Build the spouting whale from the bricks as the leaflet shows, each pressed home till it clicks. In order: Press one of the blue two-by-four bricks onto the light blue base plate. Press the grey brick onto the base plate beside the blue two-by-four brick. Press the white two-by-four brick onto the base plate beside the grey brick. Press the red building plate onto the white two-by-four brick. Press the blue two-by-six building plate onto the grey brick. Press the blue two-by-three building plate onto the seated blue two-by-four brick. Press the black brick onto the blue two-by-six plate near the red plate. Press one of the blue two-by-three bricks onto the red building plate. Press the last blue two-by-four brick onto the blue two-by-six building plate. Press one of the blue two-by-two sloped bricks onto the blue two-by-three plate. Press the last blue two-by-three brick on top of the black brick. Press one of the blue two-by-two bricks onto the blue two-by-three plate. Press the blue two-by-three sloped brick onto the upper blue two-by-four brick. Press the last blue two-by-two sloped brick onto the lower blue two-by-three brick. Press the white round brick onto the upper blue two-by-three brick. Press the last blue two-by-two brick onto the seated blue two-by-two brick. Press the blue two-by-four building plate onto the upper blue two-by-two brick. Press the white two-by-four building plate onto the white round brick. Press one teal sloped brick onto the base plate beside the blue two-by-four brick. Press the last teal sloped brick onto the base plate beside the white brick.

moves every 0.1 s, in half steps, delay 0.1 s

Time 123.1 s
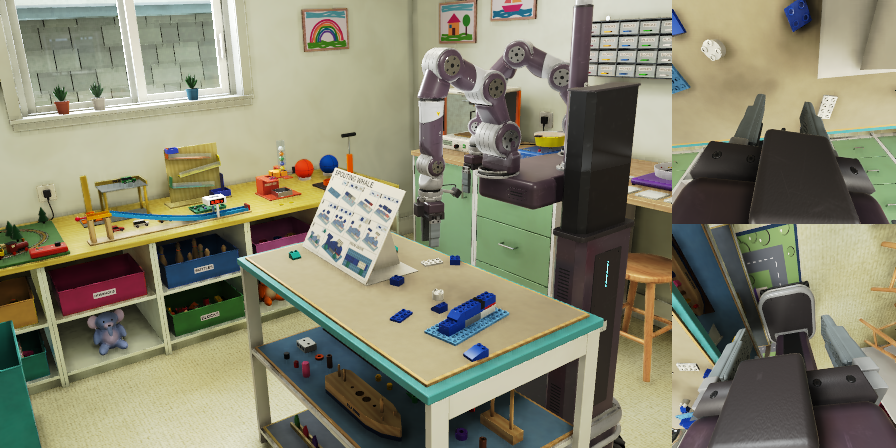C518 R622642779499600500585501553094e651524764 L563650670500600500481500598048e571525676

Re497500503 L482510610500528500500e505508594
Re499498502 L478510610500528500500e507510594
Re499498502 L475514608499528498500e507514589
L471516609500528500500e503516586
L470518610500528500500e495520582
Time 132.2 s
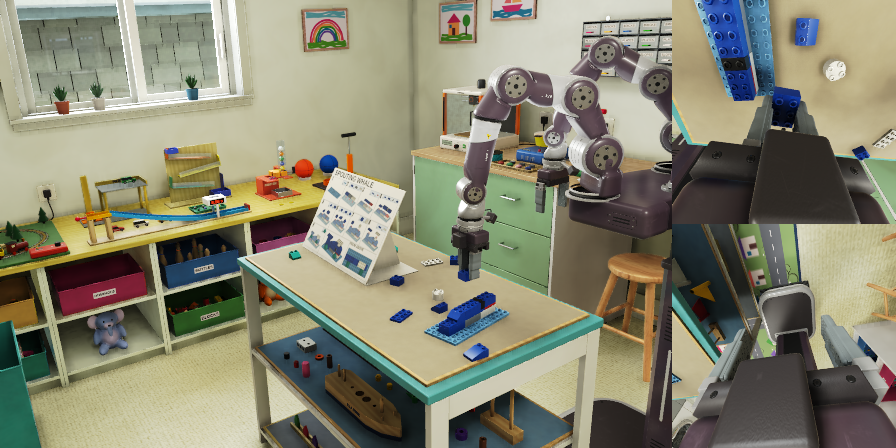C518 R666643709499600500585501553094e694524695 L583658612500600501445499583030e605535612

L505518426498476501500
L503524456
L499518480499498498500
hold
L499502498500500500500
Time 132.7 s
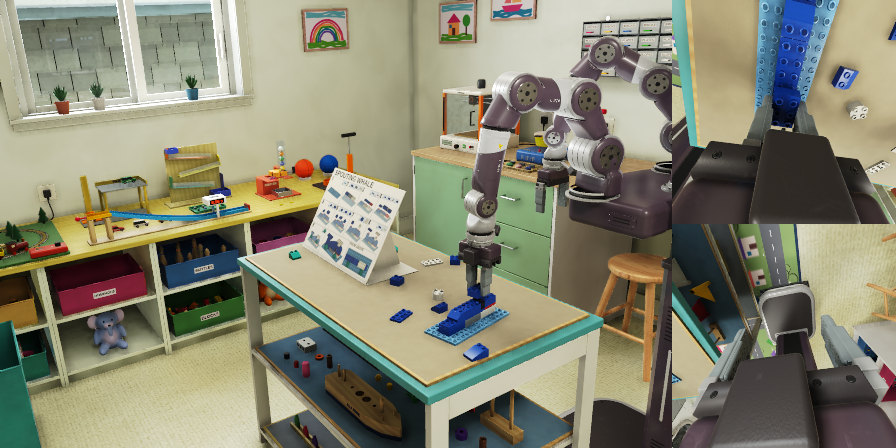C518 R666643709499600500585501553094e694524695 L585662598501600501433500575030e604538604

hold
hold
L497510497
L497516495
L495518497499500502500
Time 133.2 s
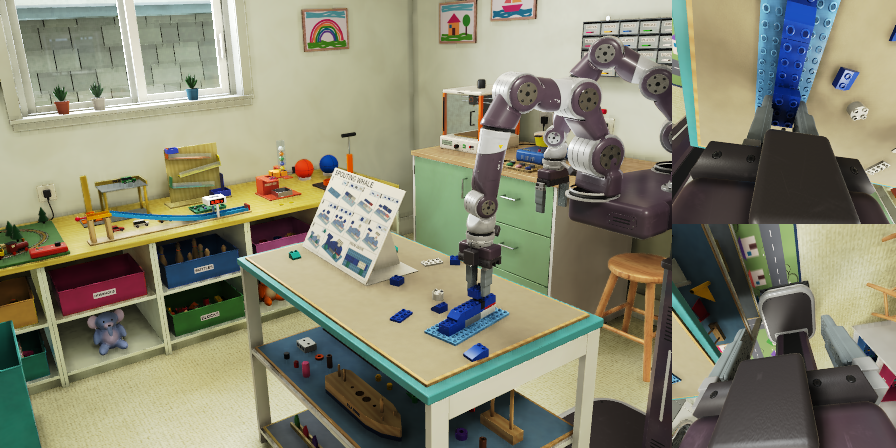C518 R666643709499600500585501553094e694524695 L585663598500600500433500575030e604539603

L498514499
L500510500500500500500
hold
hold
L499508498
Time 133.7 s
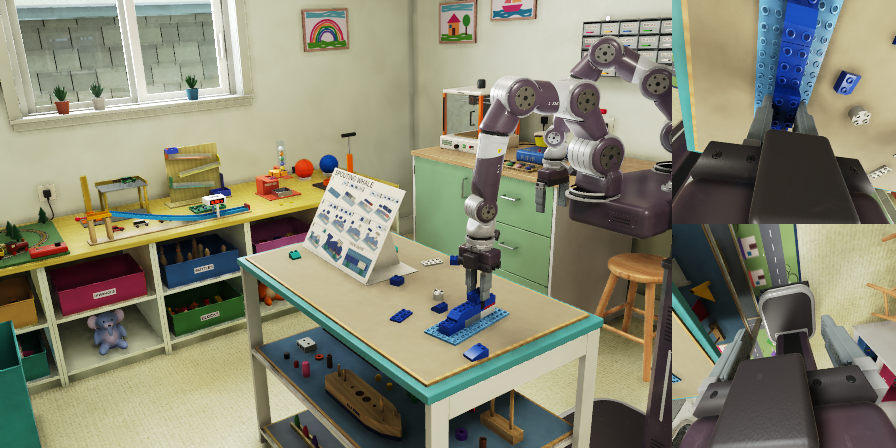C518 R666643709499600500585501553094e693524694 L584664598499600500433500574030e603541603

L499512498
L499516498
L500524500
L500530500
L500526500
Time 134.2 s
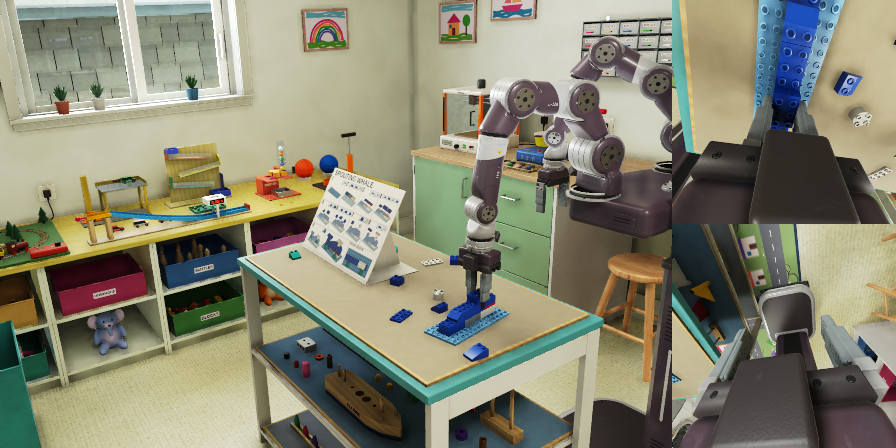C518 R666643709499600500585501553094e693524695 L584665598500600500433500574030e602542603

hold
hold
L500516500
L500506500500500500513
L500504500
hold
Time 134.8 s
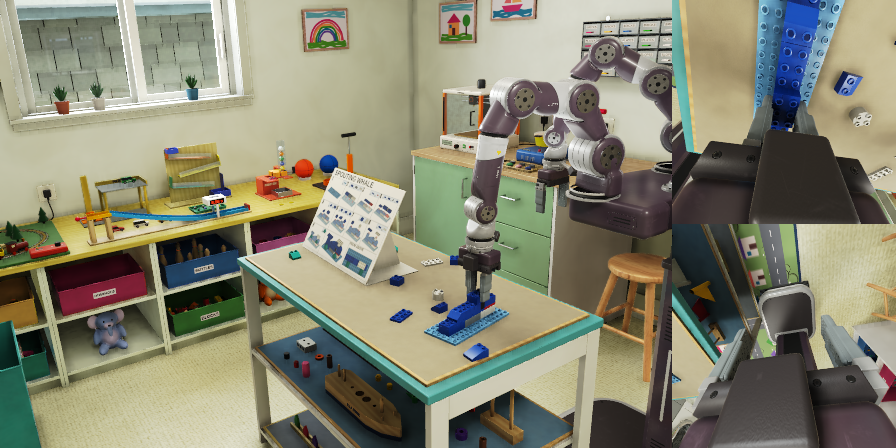C518 R665643709499600500585501553094e693524694 L584665598500600500433500574043e603542603

L499500498
L499498498
L498482499
L498464501502498499500
L501444510502494499500
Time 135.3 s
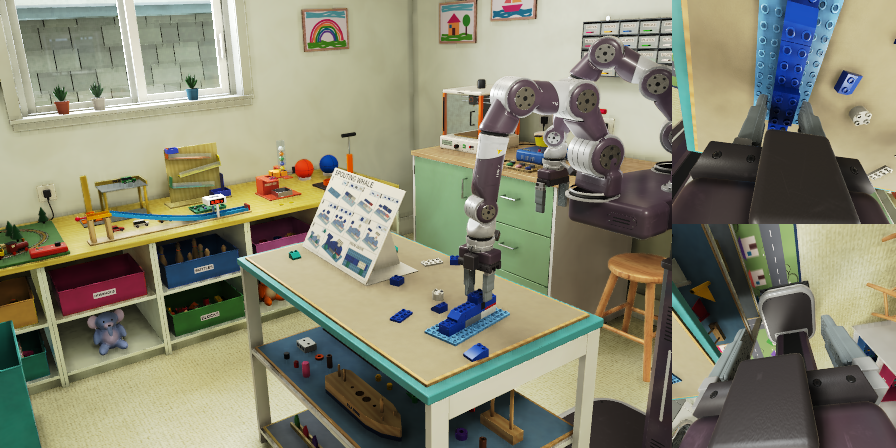C518 R665642709499600500585501553094e694524694 L584662598499600500433500574043e605538604

L500432523500488500500
L499442542499486498500
L500464560501486498506
L499488579502482499500
L501508595502480499500
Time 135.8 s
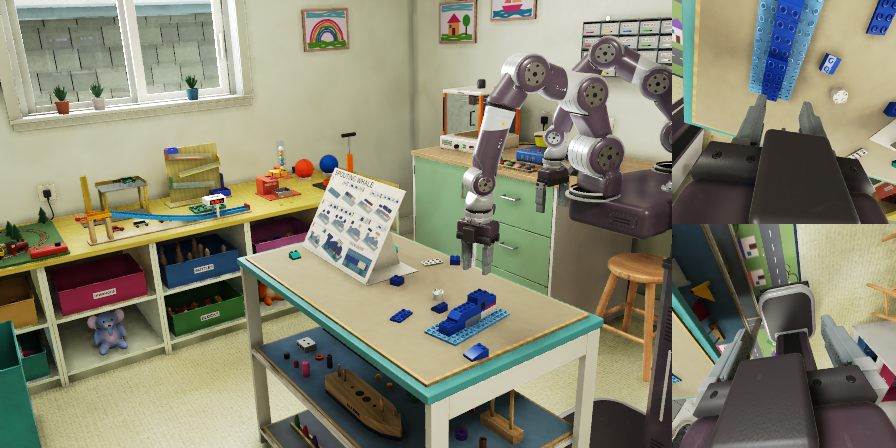C518 R666643709499600500585501553094e694524694 L584648608499600500425500566049e611527614

L501520605502480499500
L501526612502480499500
L502528613502478499500
L502528613502478499500
L502528613502478499500
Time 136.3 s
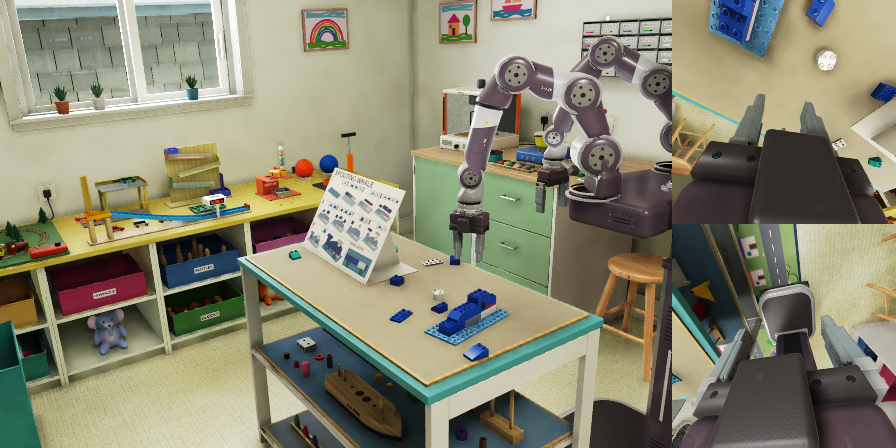C518 R666643709499600500585501553094e694524694 L585653637500600499414500551049e609531634

L502528613502478499500
L502528613504478501500
L502528613504478501500
L504528615504478499500
L504530615502478499500
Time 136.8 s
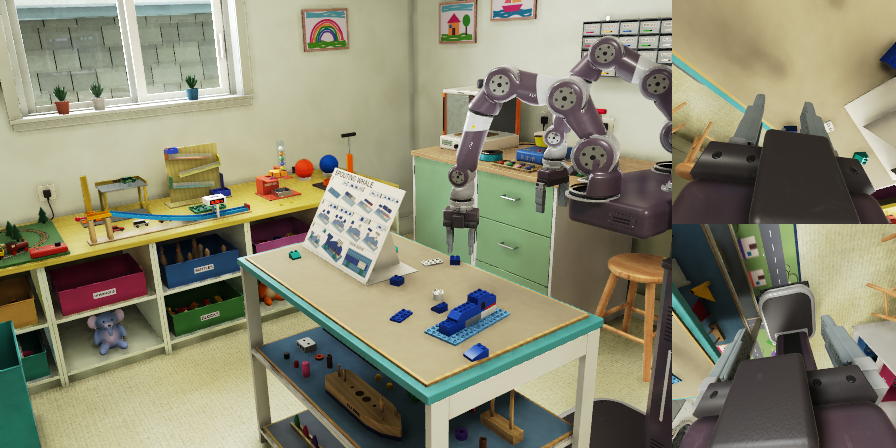C518 R666643709499600500585501553094e694524694 L585660666500600499405500532049e609540654

L503534611502478499500
L501538603504480499500
L501538574504486499500
L501536543
L501524518
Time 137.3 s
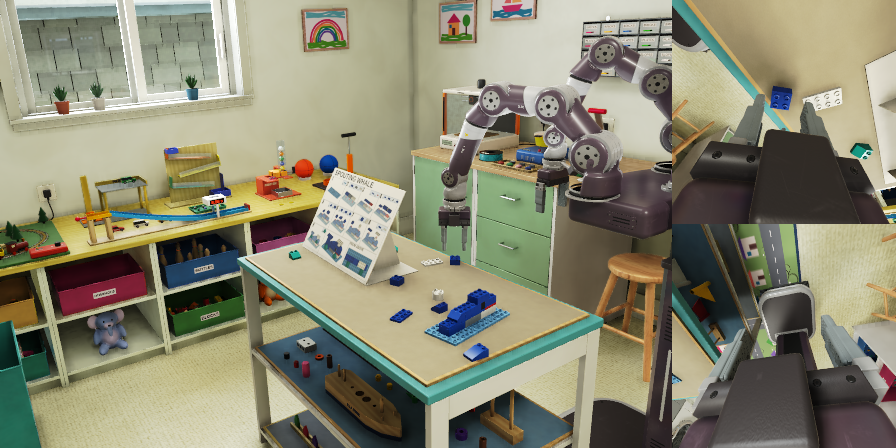C518 R666643709499600500585501553094e694524694 L586669692501600500401501516049e611552668

L499510504
hold
hold
L502502493
L505500488500498500500
